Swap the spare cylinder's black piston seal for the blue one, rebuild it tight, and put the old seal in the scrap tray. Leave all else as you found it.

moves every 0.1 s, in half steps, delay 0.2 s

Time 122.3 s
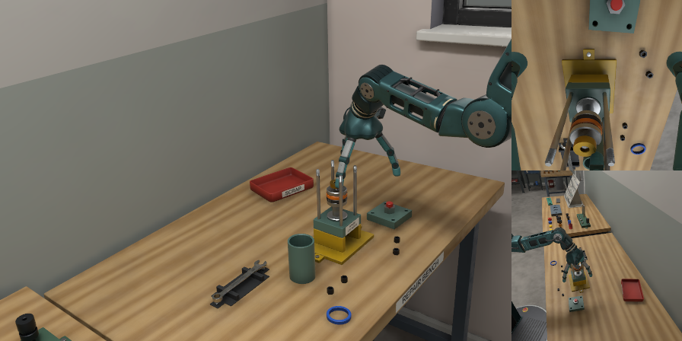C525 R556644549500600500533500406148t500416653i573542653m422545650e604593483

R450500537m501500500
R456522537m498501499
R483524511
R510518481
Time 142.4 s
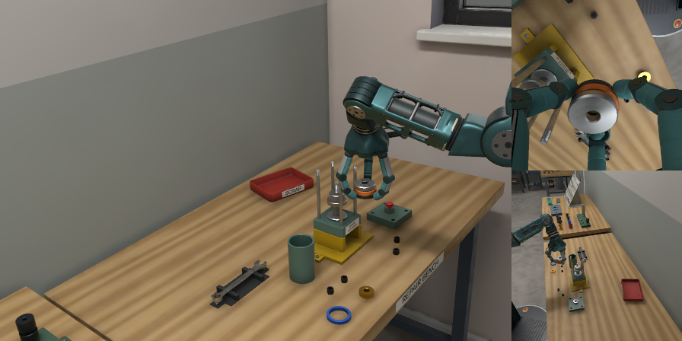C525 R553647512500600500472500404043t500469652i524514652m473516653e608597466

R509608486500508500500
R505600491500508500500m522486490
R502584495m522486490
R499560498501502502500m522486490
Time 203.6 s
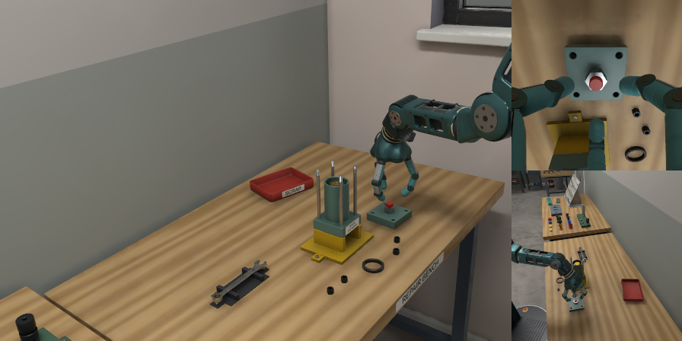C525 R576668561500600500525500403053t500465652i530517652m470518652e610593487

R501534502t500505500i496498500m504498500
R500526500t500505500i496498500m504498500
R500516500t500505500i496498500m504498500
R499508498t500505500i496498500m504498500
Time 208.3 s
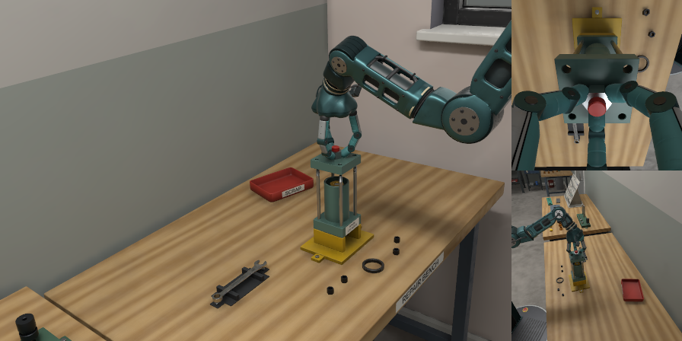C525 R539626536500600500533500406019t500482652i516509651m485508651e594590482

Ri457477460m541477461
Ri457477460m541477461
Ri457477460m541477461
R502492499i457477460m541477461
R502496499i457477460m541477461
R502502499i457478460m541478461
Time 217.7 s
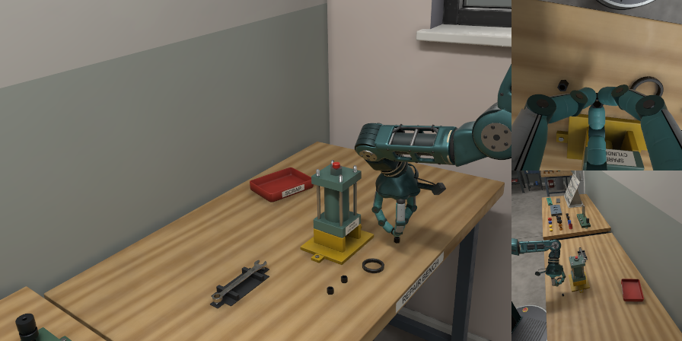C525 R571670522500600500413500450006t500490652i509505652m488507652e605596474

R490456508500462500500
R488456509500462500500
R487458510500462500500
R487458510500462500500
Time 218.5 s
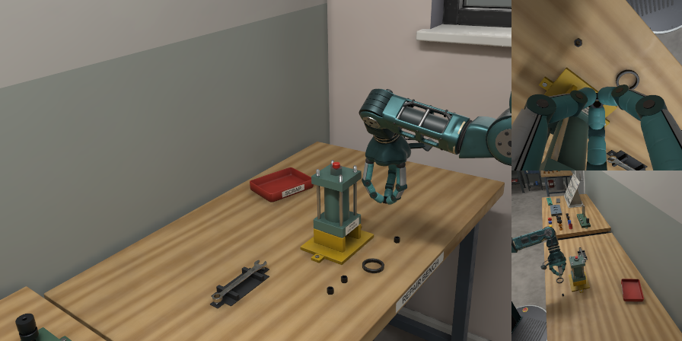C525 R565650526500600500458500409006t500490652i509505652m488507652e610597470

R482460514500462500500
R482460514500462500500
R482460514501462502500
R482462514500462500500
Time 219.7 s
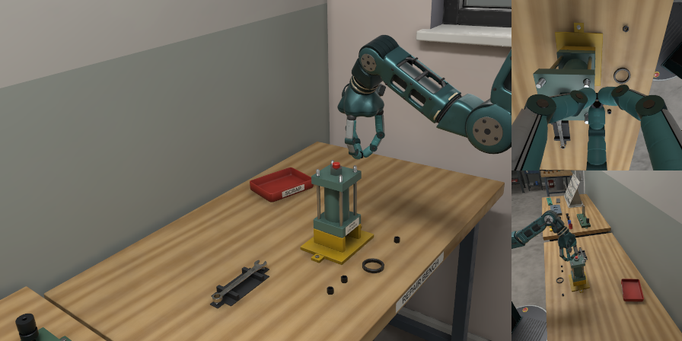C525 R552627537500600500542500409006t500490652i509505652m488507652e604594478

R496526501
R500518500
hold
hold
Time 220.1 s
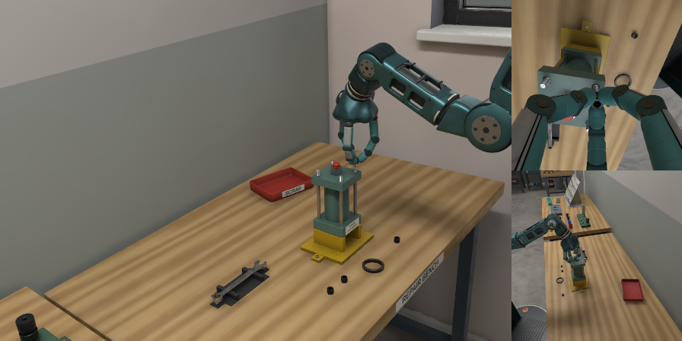C525 R550632537500600500549499413006t500490652i509505652m488507652e604594479

R502500499
hold
R500502500
R498504501
R498506501
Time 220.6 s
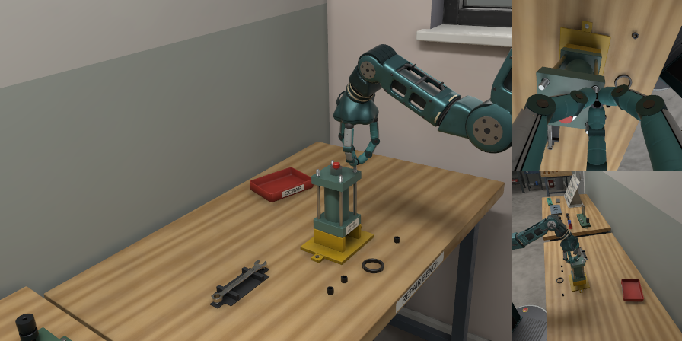C525 R551632538500600500549500413006t500490652i509505652m488507652e604594478

R500508500i472485478m527485480
R500510500i472485478m527485480
R500510500i472485478m527485480
R500508500i472485478m527485480
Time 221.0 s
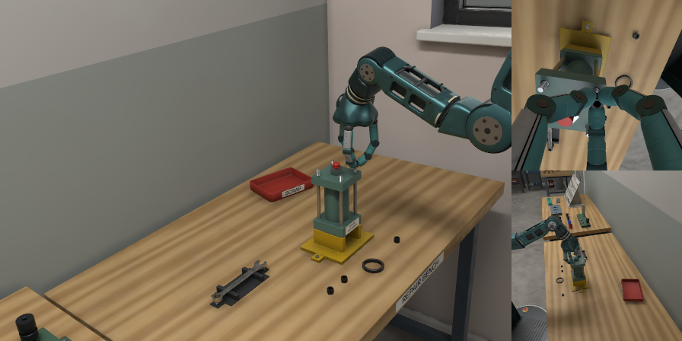C525 R550634538500600500549500413006t500490652i509505652m488507652e604594478

R502508499i472485478m527485480
R502510499i472485478m527485480
R500510500i472485478m527485480
R502508499i472485478m527485480
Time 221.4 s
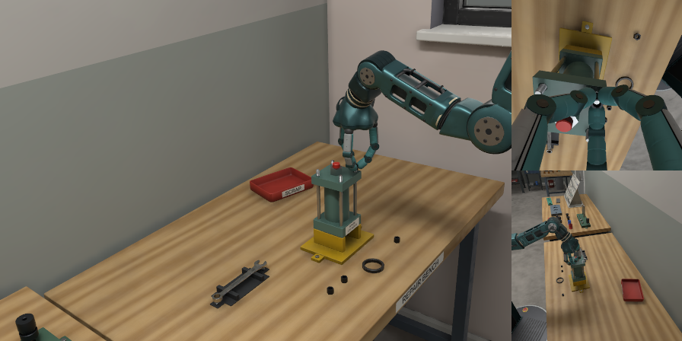C525 R550635538500600500549500413006t500490652i509505652m488507652e605595478

Rt500521487i472485478m527485480
Ri472485478m527485480
Ri472485478m527485480
R500500500500500500500i472485478m527485480
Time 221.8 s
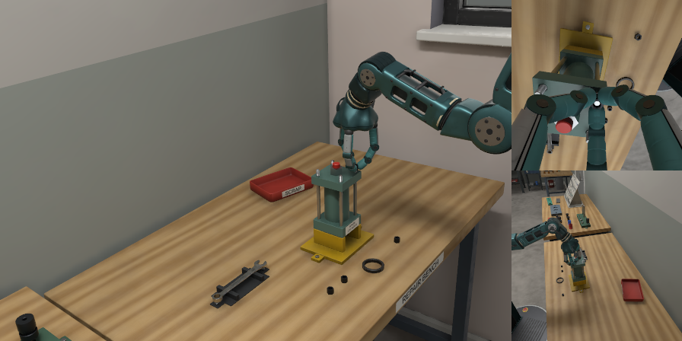C525 R550636538500600500549500413006t500490652i509505652m488507652e605595478

Ri472485478m527485480
Ri472486478m528485480
Ri472485478m528485480
Ri472486478m528485480
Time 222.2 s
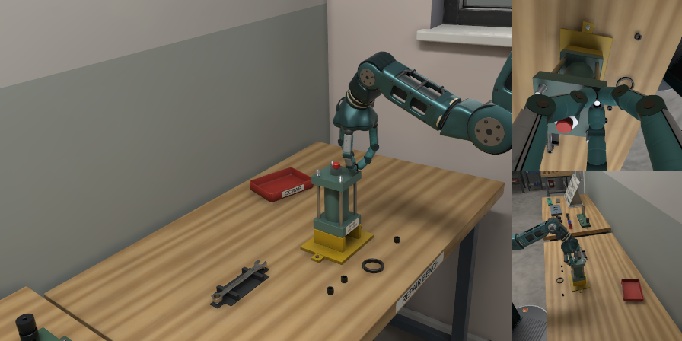C525 R550635538500600500549500413006t500490652i509505652m488507652e605595478

Ri472486478m528485480
R502502499t500514492i480490487m519490488
R499502498t500503499i495497498m505497498
R499502496t500499500i501500500m499500500
R499504496499498498500t500499500i501501500m499501500
R503506497t500499499i501501499m498501499
R519502499t500499499i502501499m498501500
R527500502t500496499i505503500m496502500
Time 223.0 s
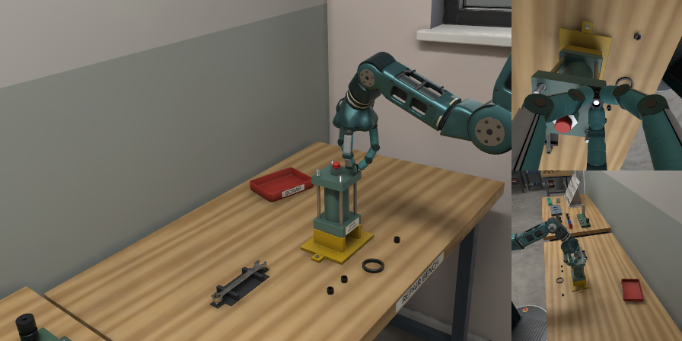C525 R550636537500600500550500413012t500487653i511506653m486508652e605595478

R511500511t500496499m497502500
R484498519
R469498519t500499500
R464498512m502499500
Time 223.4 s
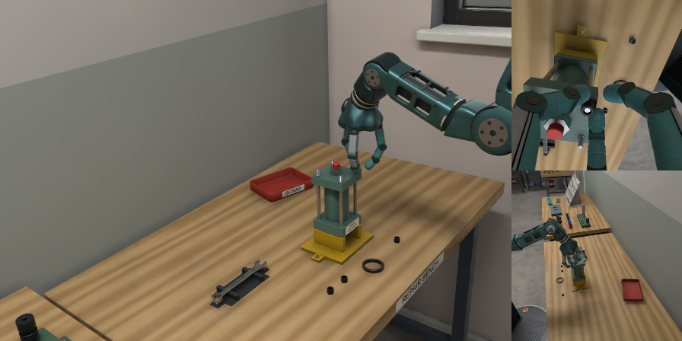C525 R553636538501600500550499413021t500482652i515509652m482510652e606595477

R476500492
R489500472m502499500
R502500461m502499500
R511500461i496498499m502499500
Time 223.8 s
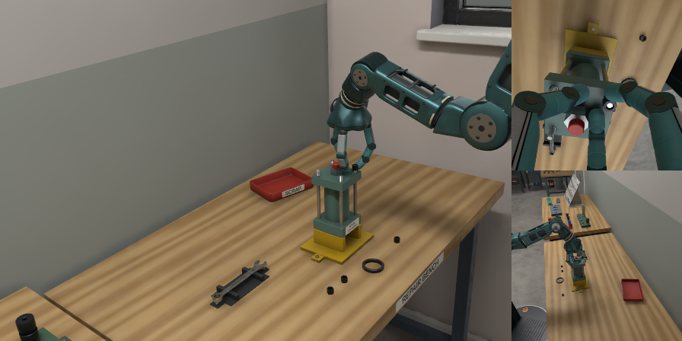C525 R547636539501600501550500413024t500482652i519511654m482510653e603594479

R519498484i495497498
R526500505i498499499
R531502520t500501500
R532504526t500503499
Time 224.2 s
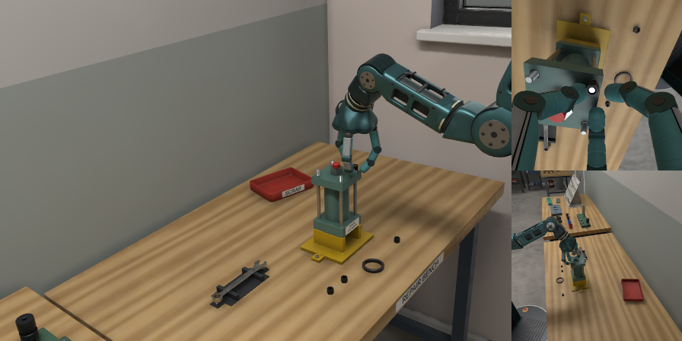C525 R550636534500600500550500414021t500480653i516509652m484509653e605595476

R510502524t500505499
R485498523
R468498517t500501500
R459498512t500499500
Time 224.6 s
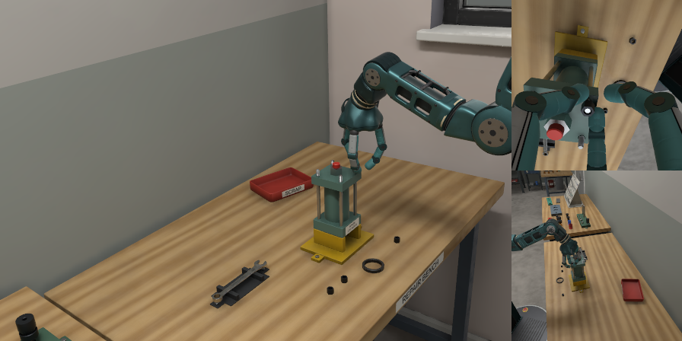C525 R553636539501600499550499413021t500483652i515509652m481511654e605595478

R472502494m505497498
R490502476
R502500463
R512500459
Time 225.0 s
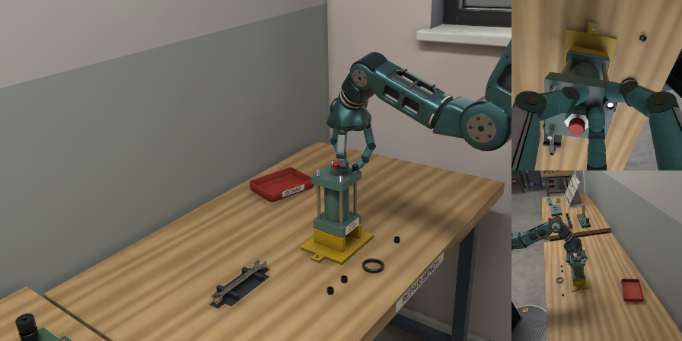C525 R547636539501600501550500413022t500482652i519511653m484509652e603594479

R520498479i495497498
R525500503i498499499m499500500
R530502521
R531504529t500504498
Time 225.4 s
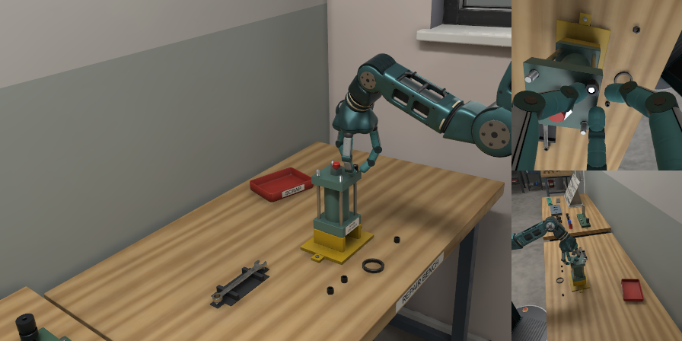C525 R550636533500600500550501414021t500479653i516509652m485509652e605595476

R512502525t500506498
R487498520t500503499
R468498517t500501500i500500501
R459498512t500499500m503498499
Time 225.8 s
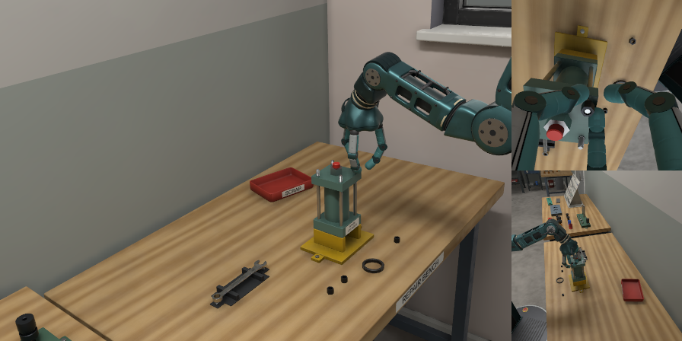C525 R553636539501600499550499413021t500483652i515509652m481511653e605595478

R472500494m506497498
R490502476m503498499
R502500463m501500500
R510500460i497498498
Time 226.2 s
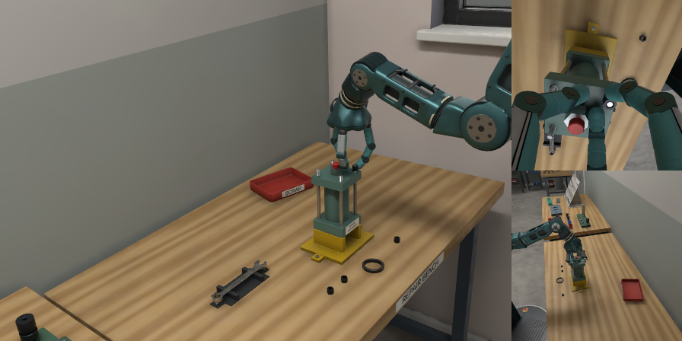C525 R547636539501600501550500413021t500482652i519511654m485509652e603594479

R518498480i495497497
R527502502t500500501i498499499
R531504520
R531504529t500504499
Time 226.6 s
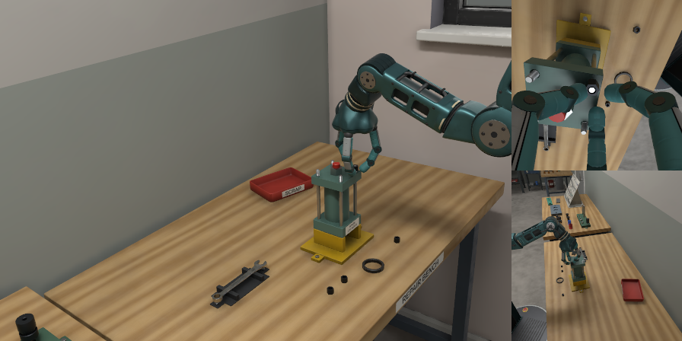C525 R550635534500600501550501414021t500479653i515509652m484509652e606595476

R510502526t500506498i501500500
R487498520t500503499
R468496517t500500499
R459498512t500499500
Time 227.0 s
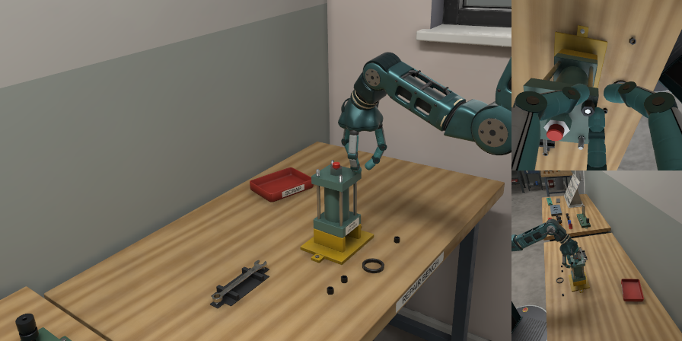C525 R553636539501600499550499413021t500483652i516509652m481511653e605595478

R472502494m505497498
R490502476
R502500463m501500500
R511500461i496498499
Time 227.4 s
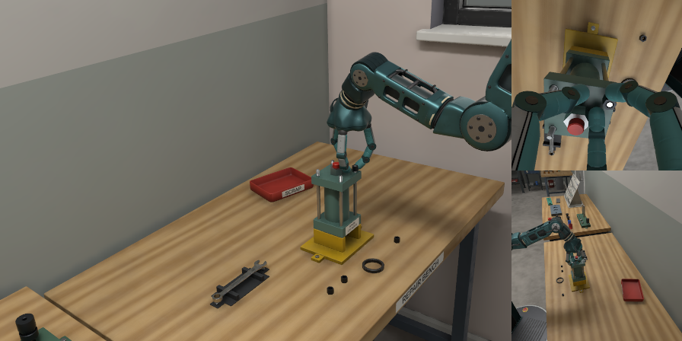C525 R547636539501600500550500413022t500482652i519511653m484509652e603594479

R518498480i495497499
R525500503i498499500
R531502520
R533504528t500504499
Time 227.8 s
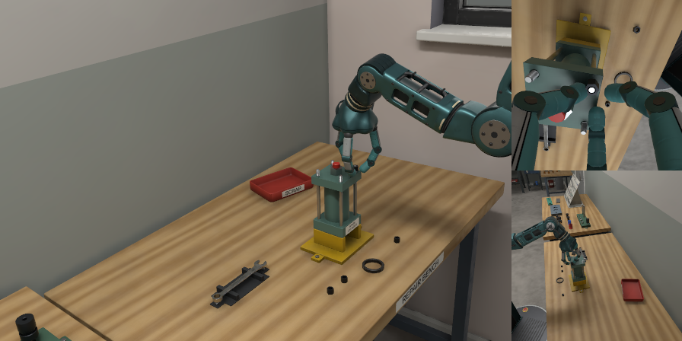C525 R550636534500600500550501414022t500478654i515509652m484509653e606595476

R512502525t500505498
R485498523t500503499
R468498517t500501500
R459498512t500499501
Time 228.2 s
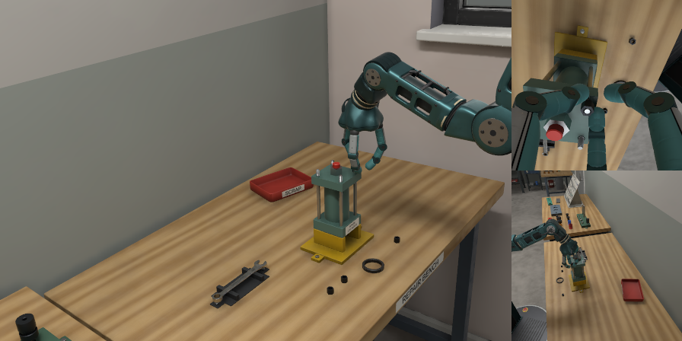C525 R553636539501600499550499413021t500482652i515509653m482511654e605595478

R470500495m506497498
R489502477t500499500
R502500463m501500499
R512500459
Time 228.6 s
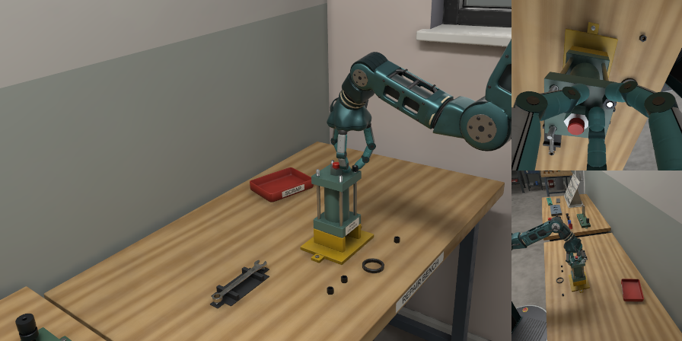C525 R547636539501600501550500413022t500482653i519511654m485509653e603594479

R520498479i495497498
R525500503i498499499
R530504521
R530504527t500505498
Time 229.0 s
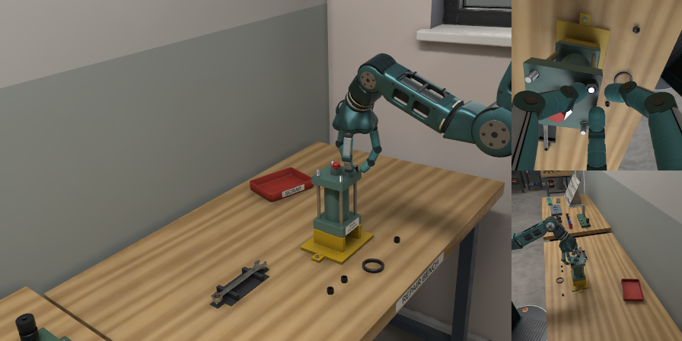C525 R550635534500600501550501414022t500478654i515509652m485509652e606595476

R512500525t500506498
R487498522
R468498517t500501500
R461498511t500499500
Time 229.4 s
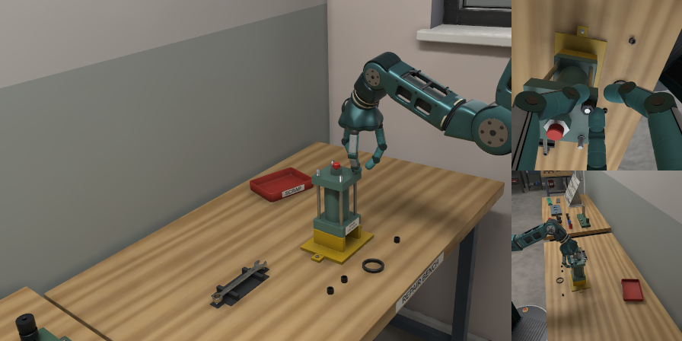C525 R553636539501600499550499413021t500483652i515509652m481511653e605595478

R485502495m505497498
R510502481m503498499
R514500482m501500500
hold
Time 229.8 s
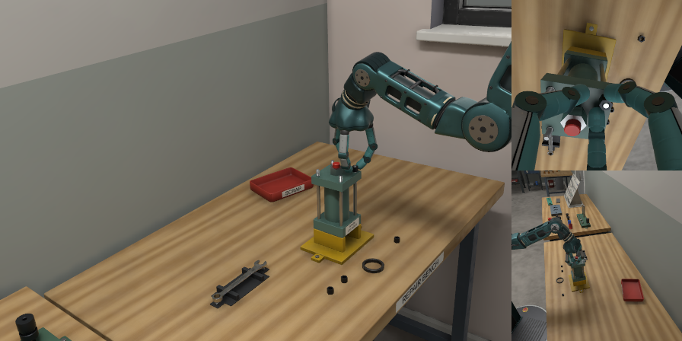C525 R549636538501600500550499413019t500482652i516509652m484509652e604594478

hold
hold
hold
R499500503
